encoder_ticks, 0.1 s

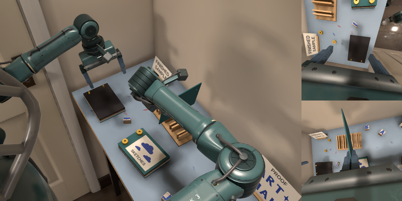R joints 89 30 -89 99 -119 86 97, 550 -111 209, 47 -9 -88, -41 -90 -13, 2. L joints 70 19 -53 56 65 -96 -99, 612 154 154, 4 -17 -98, -78 60 -14, 110. Torso joints 458. Base. Camera -27 -390 978, 56 33 -76, 47 -88 -4
3056,2389,1039,3180,690,3025,3149,2,2847,2259,1443,2689,2785,957,922,110,458,0,0,2048

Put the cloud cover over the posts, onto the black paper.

3060,2433,1096,3183,771,2975,3061,0,2868,2248,1488,2712,2834,944,894,110,458,0,0,2048
